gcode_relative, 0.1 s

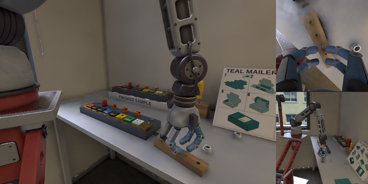R 59 -458 41, 0 0 -100, -11 -99 0, 16, tips 18 -16 131, 18 16 131, -18 16 131, -18 -16 131. Camera -221 -188 324, 88 -39 -25, -41 -91 -1

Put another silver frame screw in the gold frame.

G91 G1 X-0.3 Y0.0 Z-5.2
